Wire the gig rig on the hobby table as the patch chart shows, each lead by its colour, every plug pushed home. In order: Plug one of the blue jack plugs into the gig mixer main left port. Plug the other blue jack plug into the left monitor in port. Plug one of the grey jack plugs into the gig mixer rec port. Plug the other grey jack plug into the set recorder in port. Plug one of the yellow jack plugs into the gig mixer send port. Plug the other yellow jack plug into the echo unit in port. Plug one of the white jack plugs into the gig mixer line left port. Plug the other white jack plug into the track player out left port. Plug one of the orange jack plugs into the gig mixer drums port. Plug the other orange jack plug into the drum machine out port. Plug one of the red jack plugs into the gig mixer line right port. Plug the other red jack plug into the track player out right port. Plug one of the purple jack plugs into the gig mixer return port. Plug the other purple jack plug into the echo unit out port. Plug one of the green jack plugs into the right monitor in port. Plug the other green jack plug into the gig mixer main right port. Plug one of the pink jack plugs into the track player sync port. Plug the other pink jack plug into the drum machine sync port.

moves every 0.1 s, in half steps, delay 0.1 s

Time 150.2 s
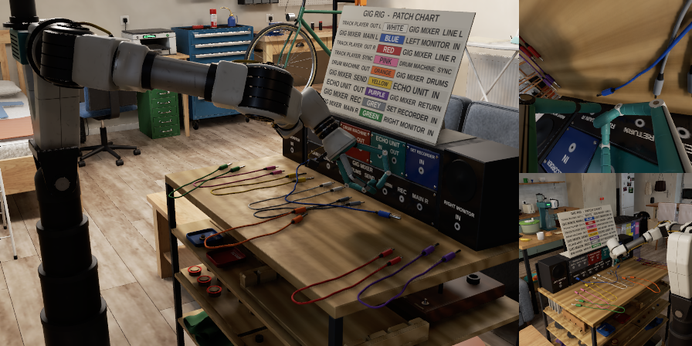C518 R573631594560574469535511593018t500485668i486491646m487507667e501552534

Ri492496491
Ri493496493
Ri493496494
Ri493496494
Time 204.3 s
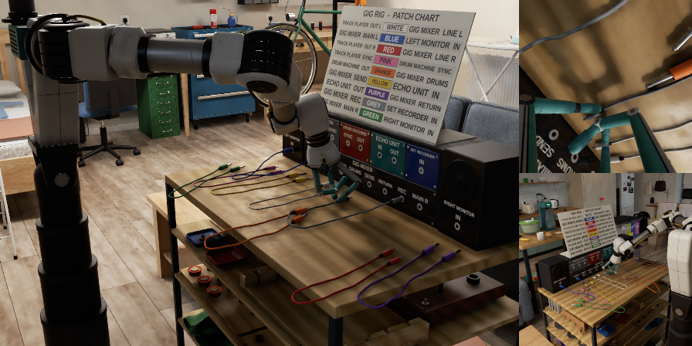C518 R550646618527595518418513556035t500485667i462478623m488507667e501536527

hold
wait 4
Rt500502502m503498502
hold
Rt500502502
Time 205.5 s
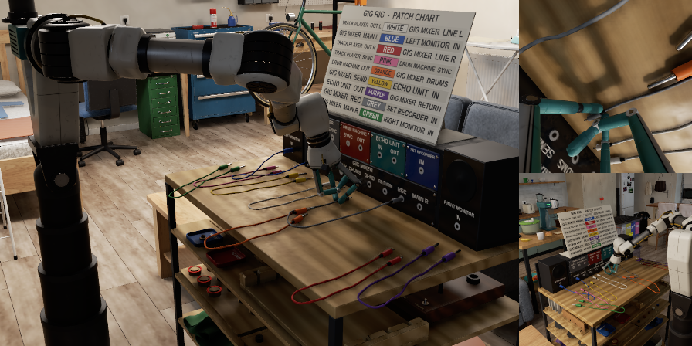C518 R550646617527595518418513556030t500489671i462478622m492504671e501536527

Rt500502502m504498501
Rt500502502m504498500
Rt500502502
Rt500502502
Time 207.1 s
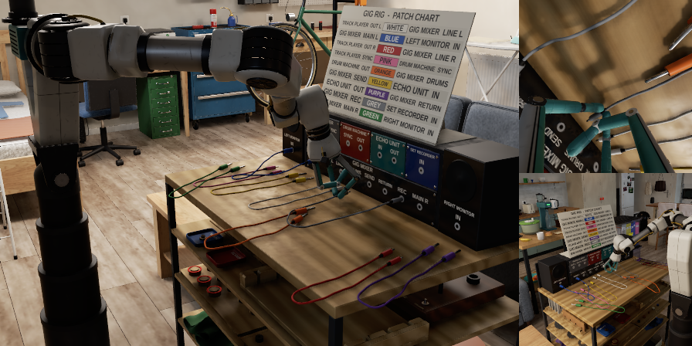C518 R549636617527595518418513556028t500490675i462478622m494505673e501531524

R472368472500504500500e482436446
R470362468e478434444
R471364461499504503500
R476368454499504503500
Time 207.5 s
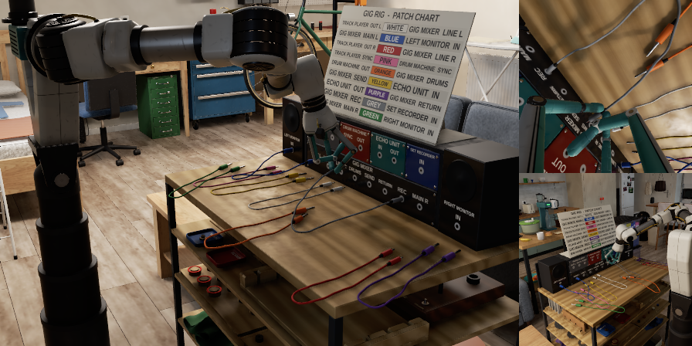C518 R545615612528594518419513557028t500490675i462478622m494505673e498521515

R489386434499504503500
R502408411498504501500
R517428393498504501500
R526440379498504501500e450502406
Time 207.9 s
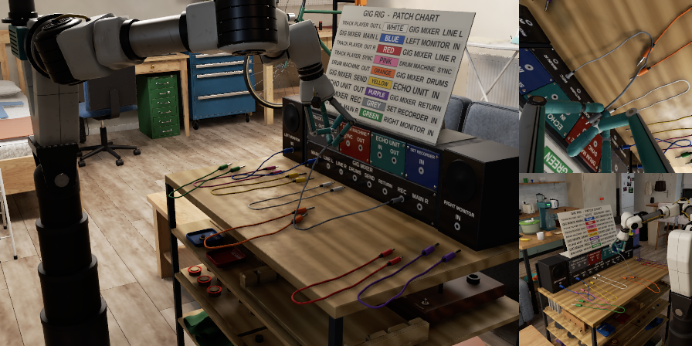C518 R545600601527595517420512559028t500490675i462478622m494505673e491517502

R531446372500504500500e444502407
R535450370500504500500
R540468376498506501500
R551488384
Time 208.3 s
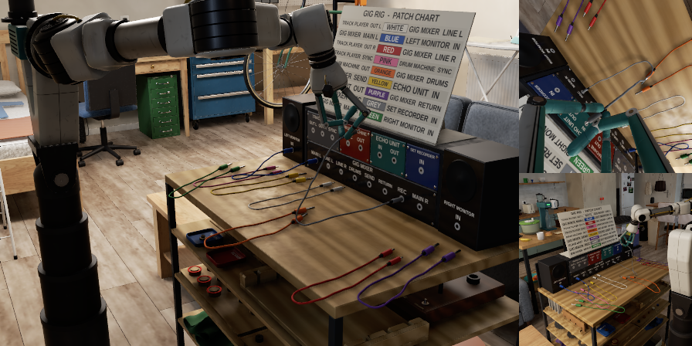C518 R551591580528595517422512561028t500490675i462478622m494505673e483518488

R565518399498506501500
R578544411
R583562424500504500500
R581570443500504500500e514514515
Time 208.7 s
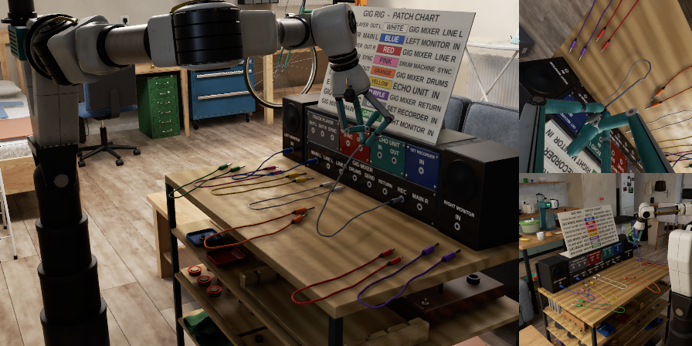C518 R562595564527595516423511563028t500490675i462478622m494505673e481522484

R559568483500506500500e523508528
R534564527e533502544
R513556570499504498500
R503548590499504498500
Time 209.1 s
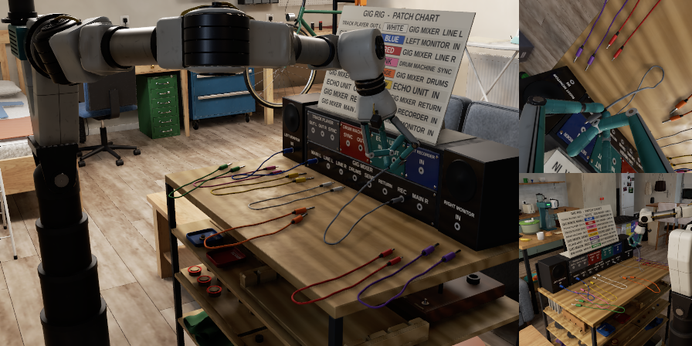C518 R572606562527595516425511565028t500490675i462478622m494505673e485522490

R511536587
R523526571
R535516552
R542512539
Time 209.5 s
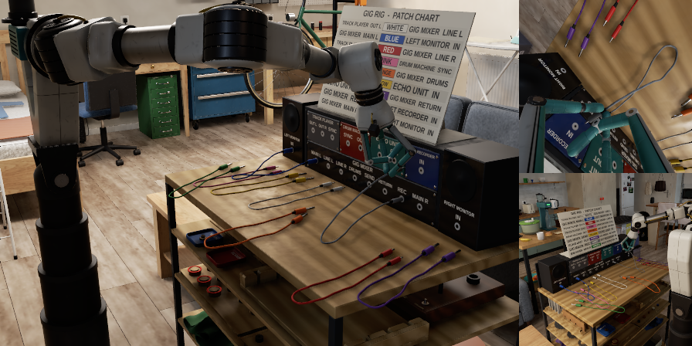C518 R575613575527595515426511566028t500490675i462478622m494505673e492523501

R539506527
R527504518
R514498511
hold
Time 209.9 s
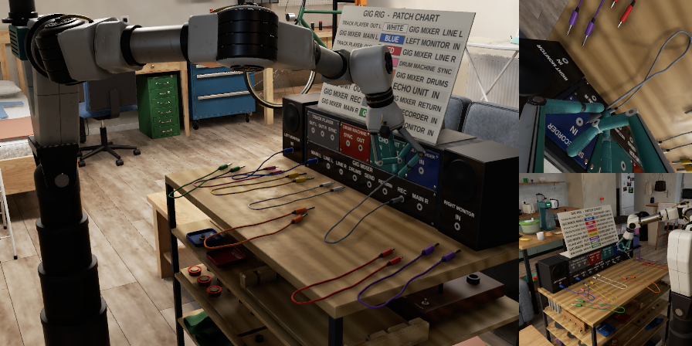C518 R581614579527595515426511566028t500490675i462478622m494505673e495523507

hold
hold
hold
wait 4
R503498501498502505500
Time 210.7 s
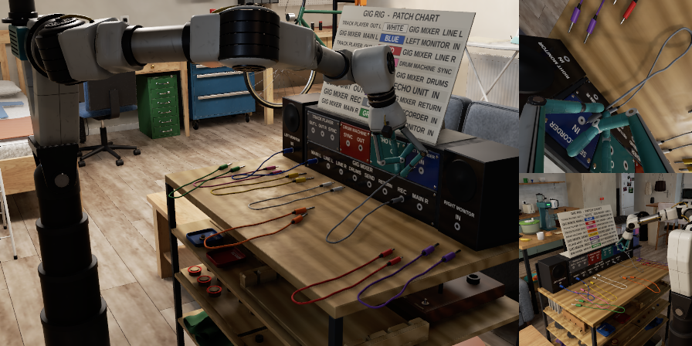C518 R581614579528595515426511566028t500490675i462478622m494505673e495523507

R505500502495504512500
R511500503493506517500e520492557
R512500505491508518500e522494565
R510496506494506514500
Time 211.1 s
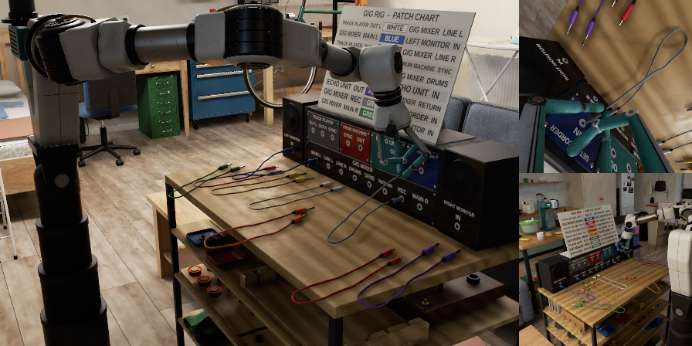C518 R583615579521597511427508568028t500490675i462478622m494505673e498522514

R506496508
R505496506
R505496506498500501500
R505496504
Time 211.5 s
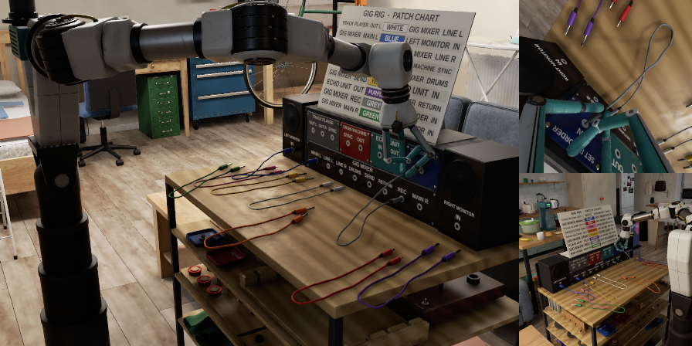C518 R584615580517598510428506569028t500490675i462478622m495505673e499522519

R505496504
hold
hold
hold
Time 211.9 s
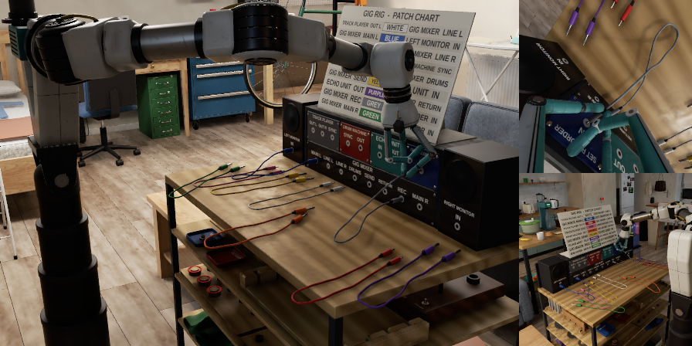C518 R585615580517598509428506569028t500490675i462478622m495506673e499523520

hold
hold
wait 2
R499496503504498491500
R498496501506496481500
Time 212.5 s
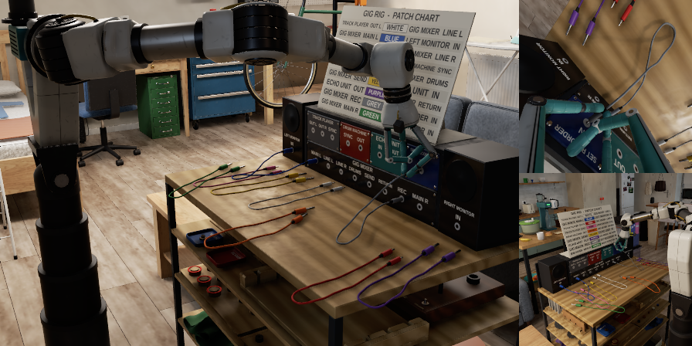C518 R585615580517598509428506569027t500491675i462478622m496506673e499523519

R497496499510492470500
R497496499513490464500
R496496502516488461500
R495496503518488460500
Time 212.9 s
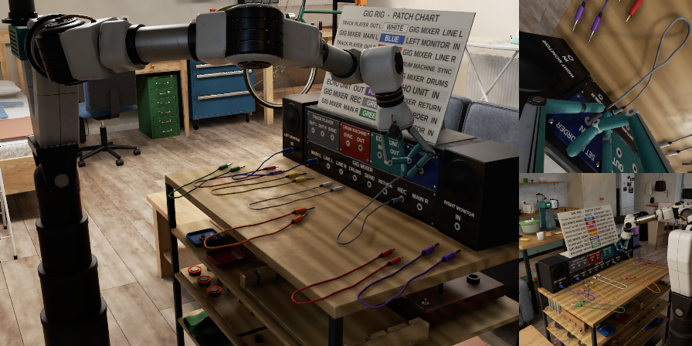C518 R586615580534593516426515566027t500491675i462478622m496506673e495524508

R496496505518488460500
R496498505518488460500
R496498505519490459500
R496498505519494459500
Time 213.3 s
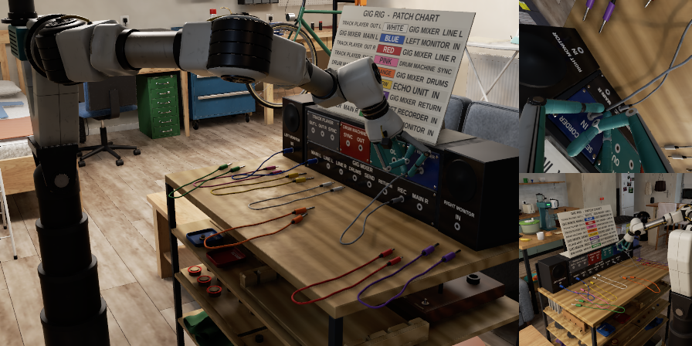C518 R587614581552581527427526564027t500491675i462478622m496506673e490529496

R494498505522496460500
R495498507522496460500
R495498507522498460500
R496498505522498460500
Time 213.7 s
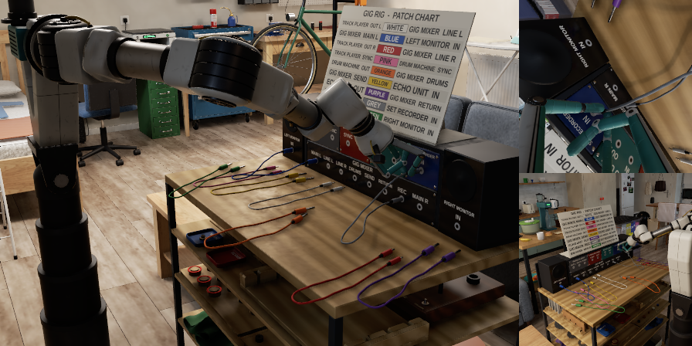C518 R588613581568564535433534566027t500491674i462478622m496506673e484538488

R496500505520498465500
R496500505518496469500
R496500505
R496498502507498487500
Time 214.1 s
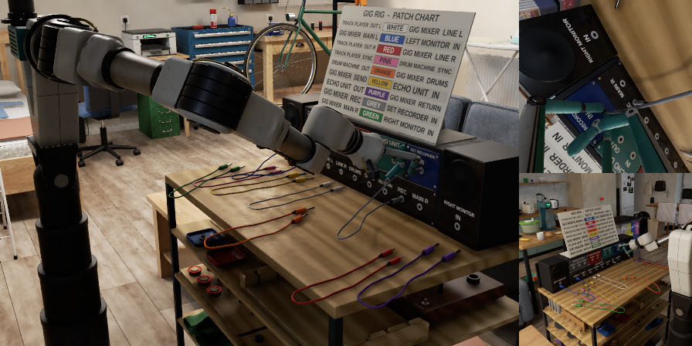C518 R588613582577548541439539569028t500490675i462478622m496506673e481546485

hold
hold
hold
hold
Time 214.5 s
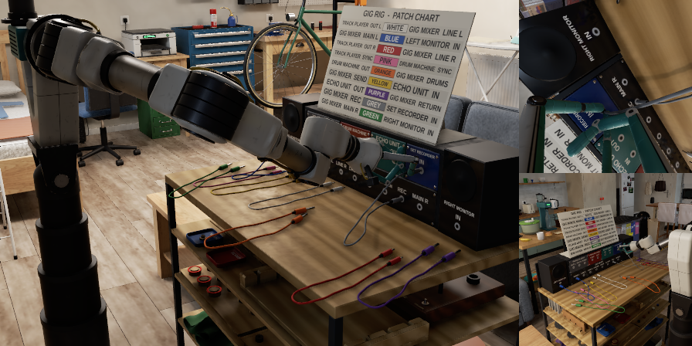C518 R588613582578545542440539570028t500490675i462478622m496506673e480547484

R496494502
hold
hold
R496494502t500502500
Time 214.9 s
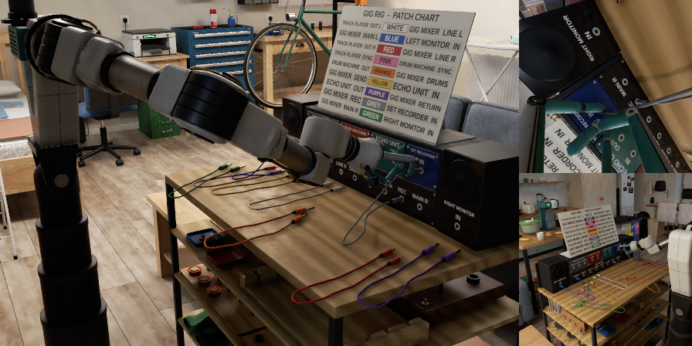C518 R588612582578545542440539570028t500490675i462478622m496506673e480547484

hold
hold
hold
hold
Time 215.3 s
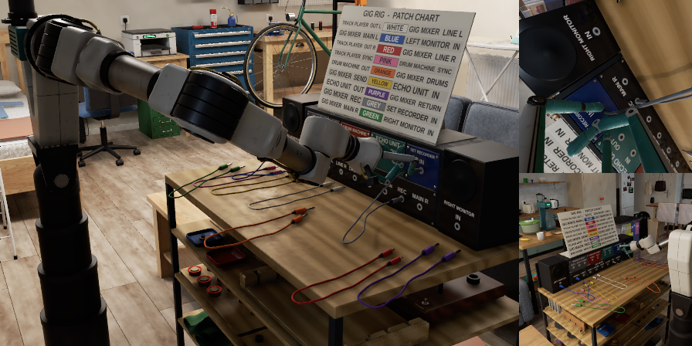C518 R588612582578545542440539570028t500490676i462478622m496506673e480547484

R496494502
hold
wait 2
Rt500502503m503495502
Rt500503502
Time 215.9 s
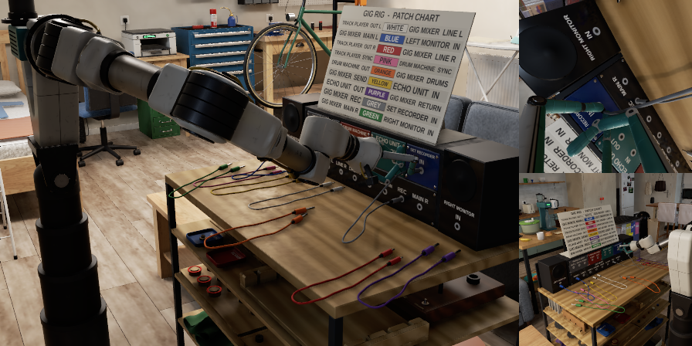C518 R588612582578545542440539570028t500490676i462478622m496506673e480547484

Rt500504501
Rm502495499
hold
hold
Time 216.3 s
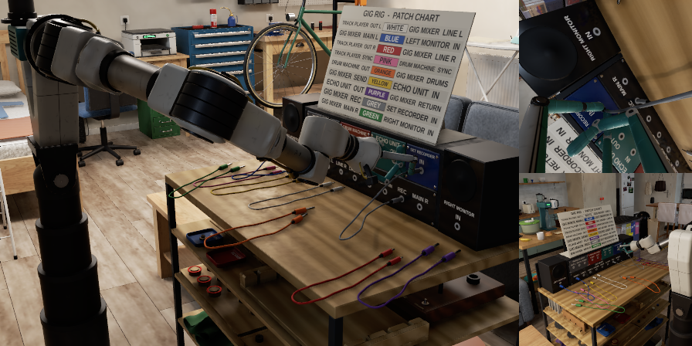C518 R588612582578545542440539570027t500490679i462478622m497506676e480547484

Rm501494498
hold
hold
R500498504
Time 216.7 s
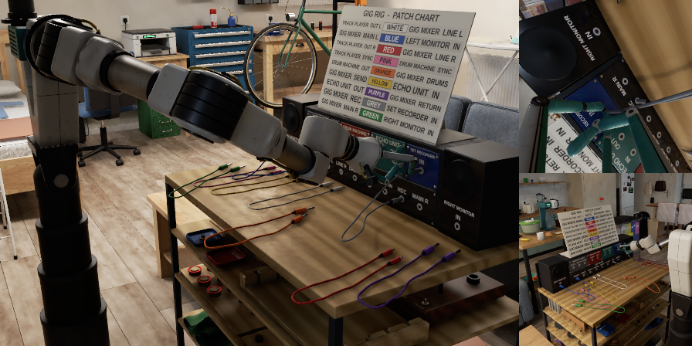C518 R588612582578545542440539570027t500490679i462478622m497506676e480547484

R503498505
R506498508
R509498509
R513496512
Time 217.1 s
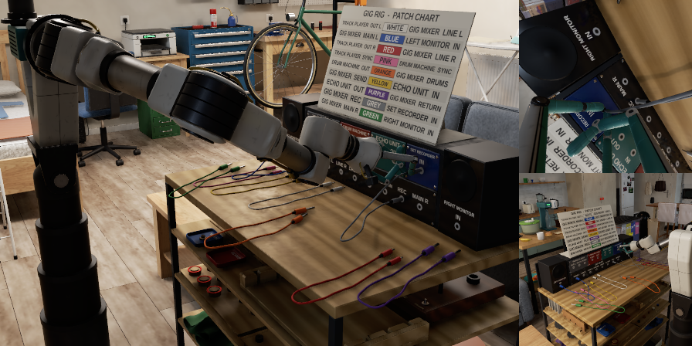C518 R588612582579545542440539570027t500491678i462478622m497506676e480547484

R514496513
R516496514
R516496514
R517496516t500501501m499493500
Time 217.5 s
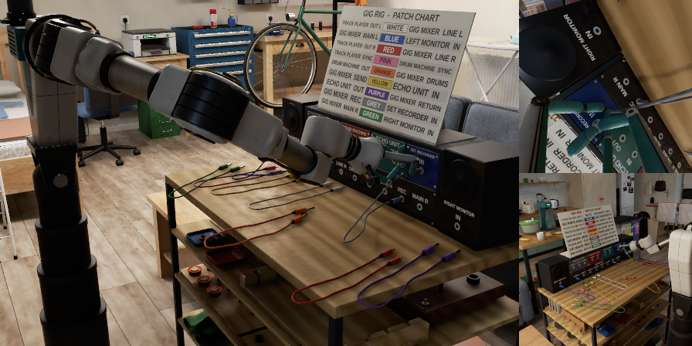C518 R590612583579545542440539570027t500492677i462478622m498507675e481548486

R514496513
hold
hold
R507494510
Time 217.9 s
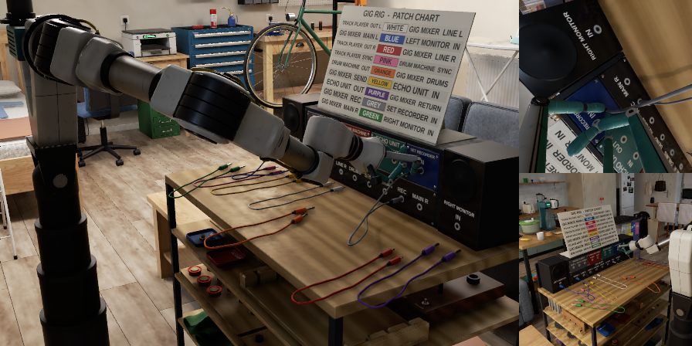C518 R590612583579545542440539570027t500492677i462478622m499508675e481548486

R504494507
R501494506496500506500
R498494505492500515500e509466504
R498492505486500525500
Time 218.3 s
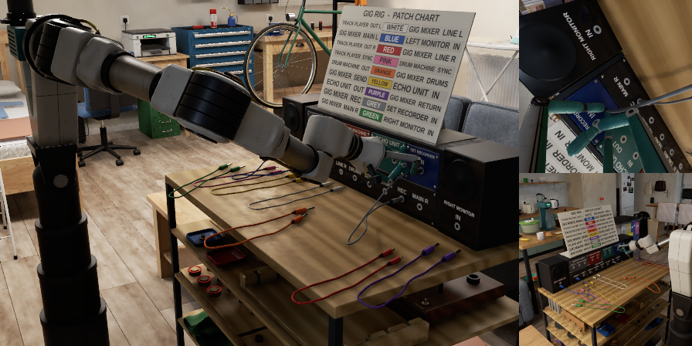C518 R590612583577548541439538569027t500492677i462478622m498507676e482546486

R498492505481498534500
R500494504479498538500
R500494504476498541500
R500494504475500544500
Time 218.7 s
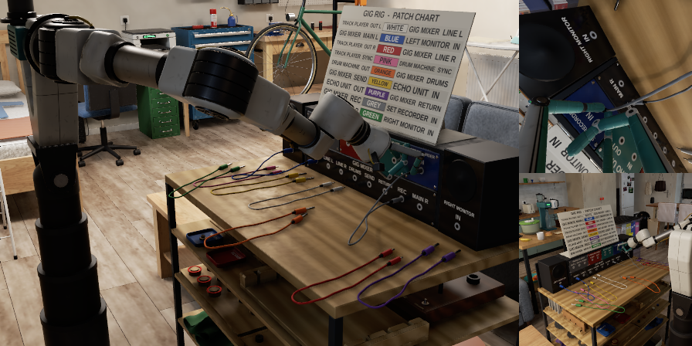C518 R589613582567565536432533566027t500492678i462478622m498507677e486536490

R498494505475500544500e536440558
R498496505477500543500
R496496505479498538500
R496496505487498527500t500501501
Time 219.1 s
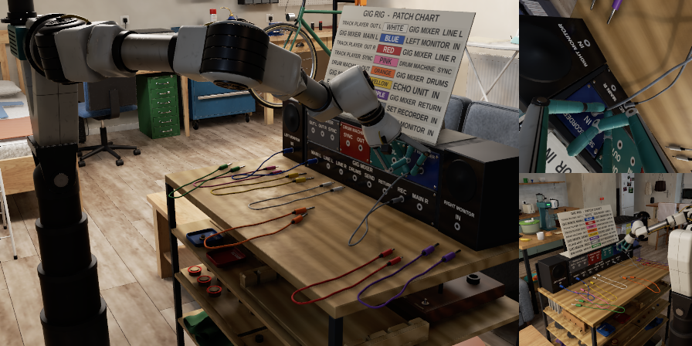C518 R588614582548584526425524562027t500491678i462478622m497506677e491527499

Rm501494498
R496498505
R497498504497500504500
hold
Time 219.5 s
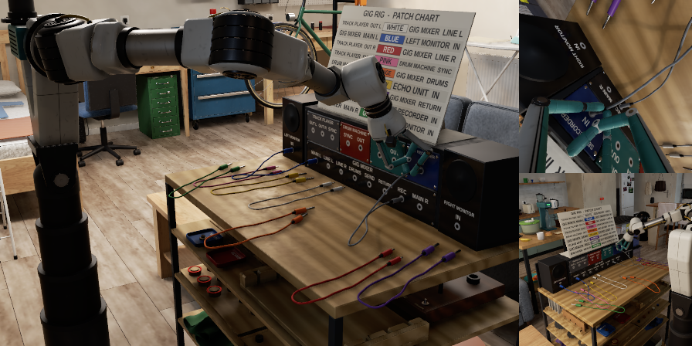C518 R588614582544586524424522561027t500491679i462478622m496506677e493525502

hold
hold
Rt500506487i536521543m501495488
R496498502t500500486i541523543m495498486
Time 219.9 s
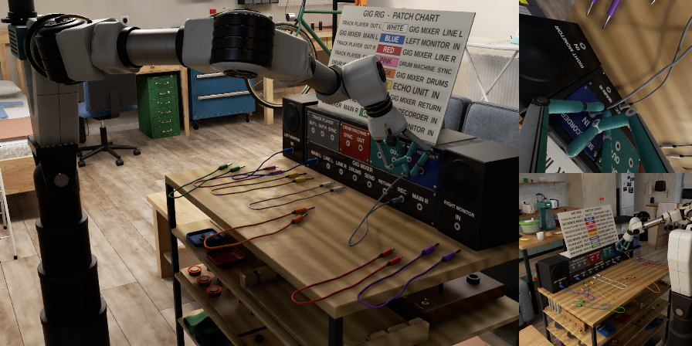C518 R588614582544587524424522561016t500491673i478487648m495506673e493525502

R496496502499500503500t500492488i543525533m491500486
R491490500t500492492i526515510m491500491
R490490498497500504500t500497500i514509506m496501501
R489490497496500505500t500501503i506503502m500502505
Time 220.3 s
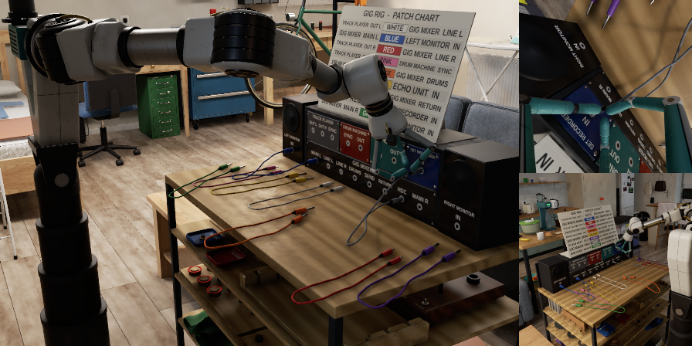C518 R587613582543587523423521561018t500484665i512507667m486507664e493525502

R481482494495500507500i501501501m501501505
R471474488496500509500m501500502
R455464482496500509500
R439462482496500509500i500499500e482482469
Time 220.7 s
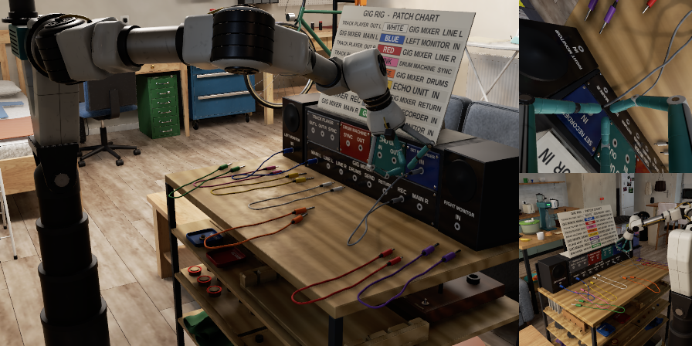C518 R583610580539590521423519560017t500485667i513508668m487507667e492523501

R419470490496502506500e475484459
R399484504496502506500
R384502519498504505500
R377512536499506503500
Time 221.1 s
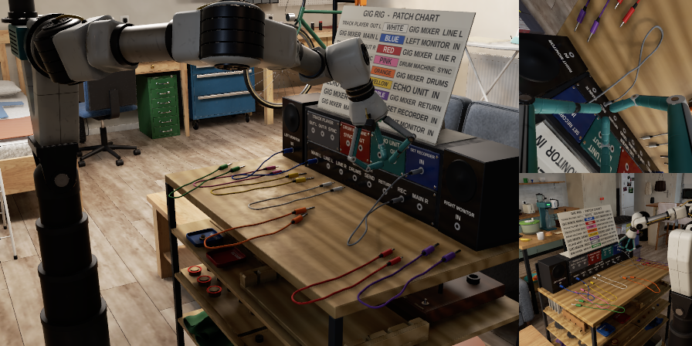C518 R569607580536591519423518561017t500485667i513507668m487507667e488521494

R380514555501506502500
R390512574501506502500
R405508596501506502500e525494541
R418506612501506502500e537488564
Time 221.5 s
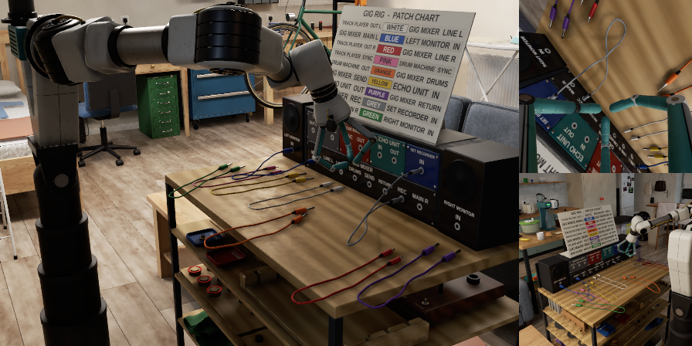C518 R551610590537591518425517564017t500485667i513507668m487507667e489522495

R427502620e543484584
R429500624501506502500
R429500624
R429500624503506501500
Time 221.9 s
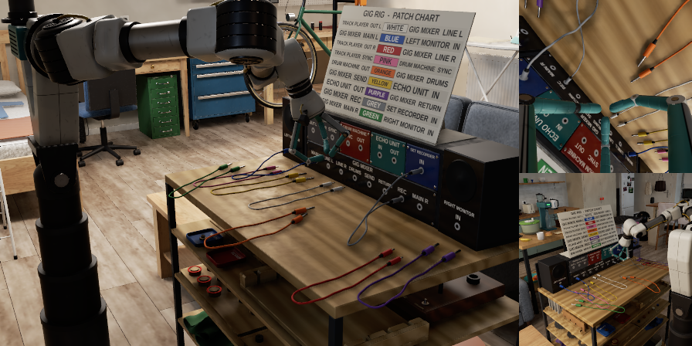C518 R540611609537591517427517566017t500485667i513507668m487507667e496520510

R429500624503506501500e533496609
R431500625502506499500e530496611
R435508623502506499500e524500618
R442520619502506499500e519510621
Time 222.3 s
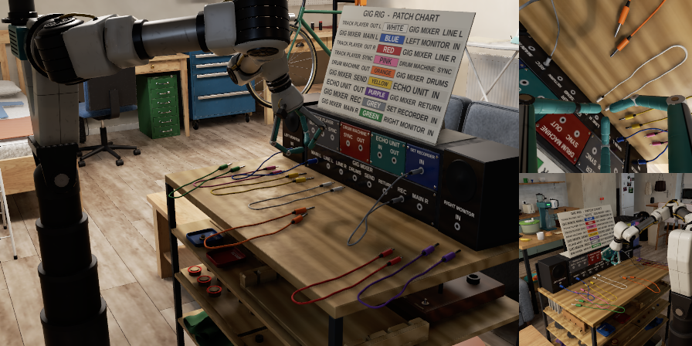C518 R528612632537591517430516569017t500485667i513507668m487507667e501519529

R454542613503506501500
R469564606
R480580598503504501500
R486584590503504501500
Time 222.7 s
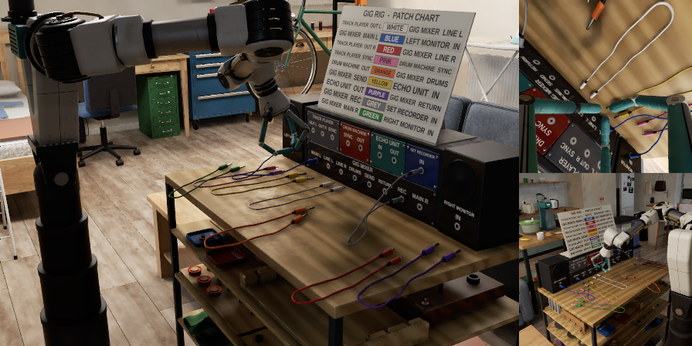C518 R523620647537591516431515571017t500485667i513507668m487507667e503524549

R491570574502504499500
R491552554502504499500
R494528532
hold
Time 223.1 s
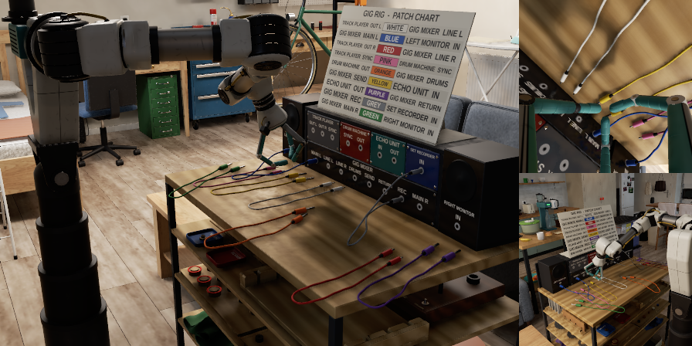C518 R522630657537591516433515573017t500485667i513507668m487507667e502532560

R498502505
hold
hold
hold
hold
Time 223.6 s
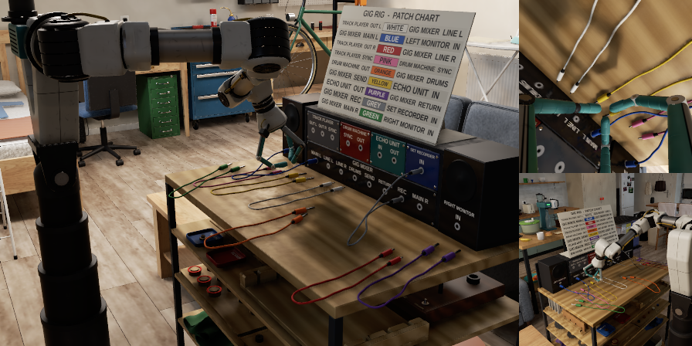C518 R522631658538591516433514573017t500485667i513507668m487507667e502532560

hold
R497500499
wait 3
R496498500i493497503
hold
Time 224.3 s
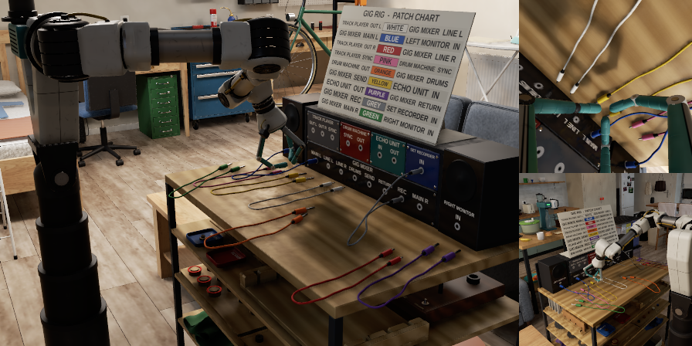C518 R522631657538591516433514573016t500485667i512506669m487507667e502532560

Ri488493492
Ri488493491
Ri488493491
Ri489494490
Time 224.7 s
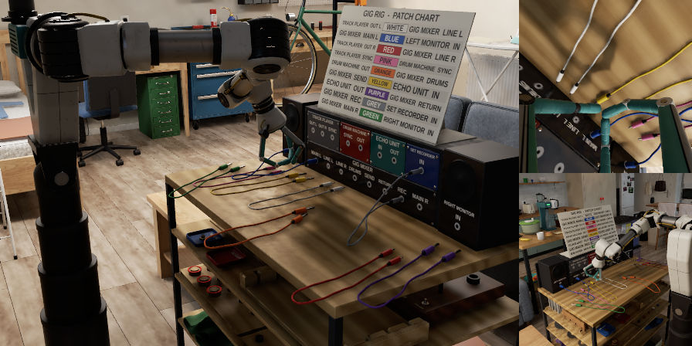C518 R522631657538591516433514573009t500485667i497498662m487507667e502532560

Ri489494490
Ri490494489
Ri491495489
Ri491495488
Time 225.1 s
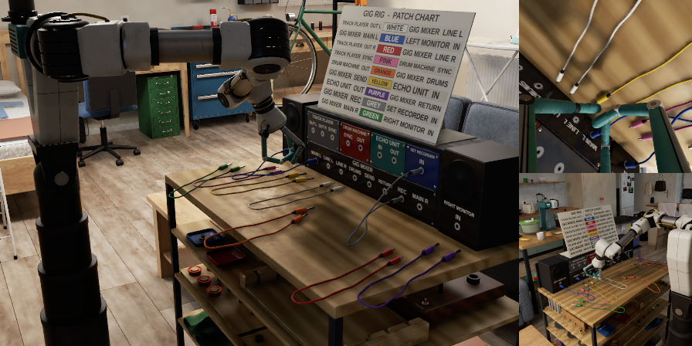C518 R522631657538591516433514573019t500485667i483491648m487507667e502532560

Ri492495488
Ri493496491
Ri493496492
Ri493496493
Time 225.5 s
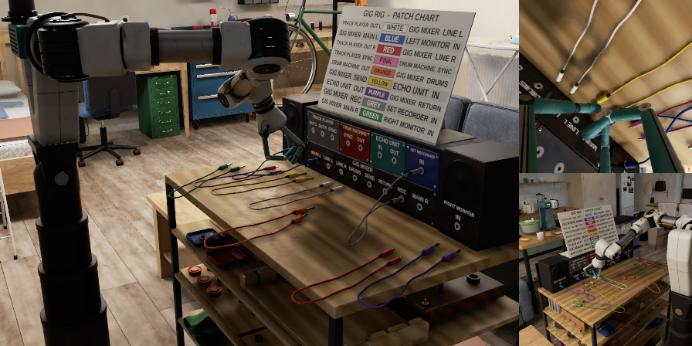C518 R522631657538591516433514573027t500485667i474485635m487507667e502532560

R498508501i497498497
R498524501i497498497e499508507
R498544501i497498497e498522510
R499560503
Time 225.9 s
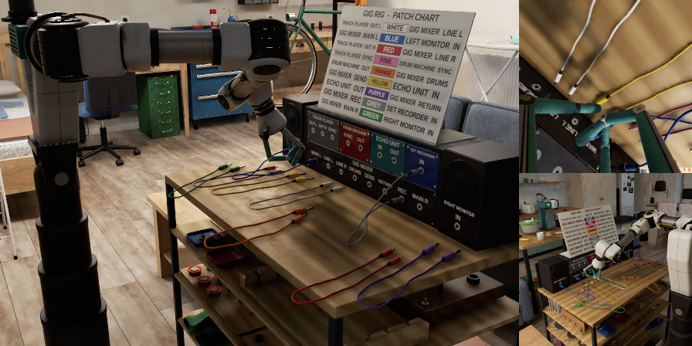C518 R522636657538591516433515573031t500485667i468481629m487507667e502534561

R501562502i497498497
R504552503i497498497
R504538503i497499497
R504522503i497499497
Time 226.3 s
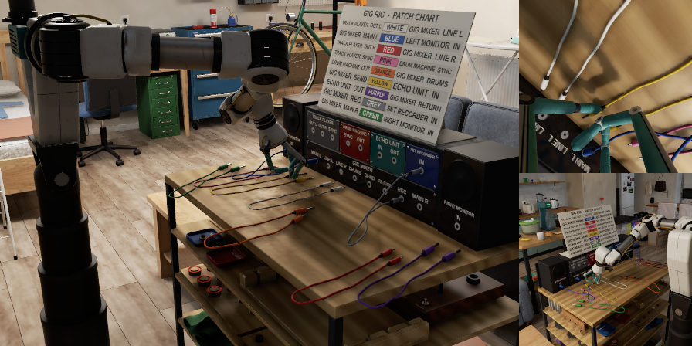C518 R523644658538591516433514573034t500485667i465480626m487507667e501539563

R501514502i497499497
hold
hold
Ri500499499
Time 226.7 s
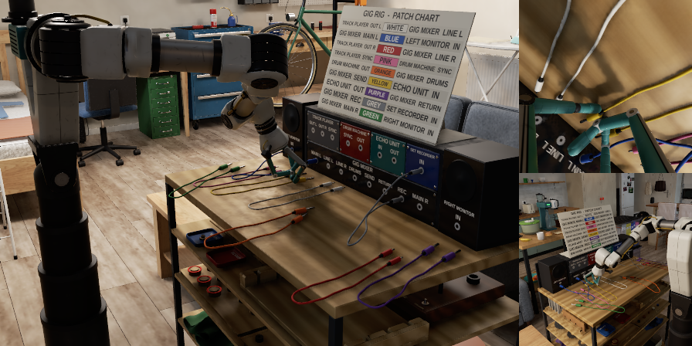C518 R524646658538591516433514573036t500485667i462478622m487507667e501541563

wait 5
Rt500502502m503499502
hold
Rt500502502m503499502
Rt500502502m503498502
Rt500502502
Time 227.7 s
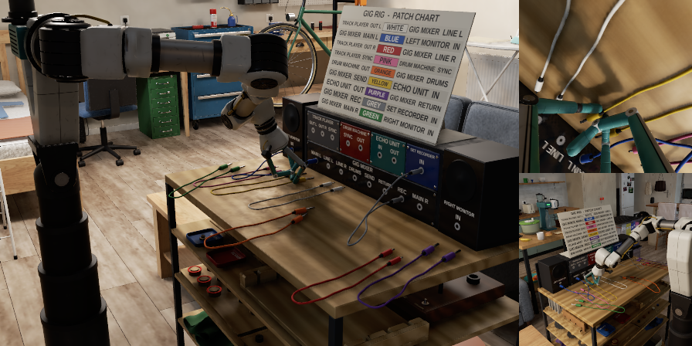C518 R524646658538591516433514573032t500488669i462478622m490506669e501541563

Rt500502502m503498501
Rt500502502m503498500
Rt500502502m503497501
Rt500502502m503497500
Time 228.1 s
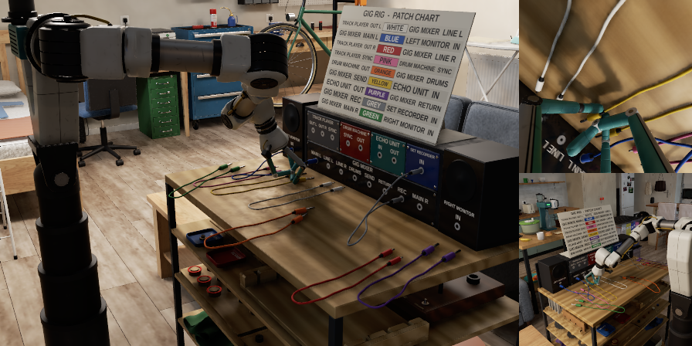C518 R524645658538591516433515573029t500489672i462478622m493505671e501541563

Rt500502502m503496499
hold
Rt500502502
hold
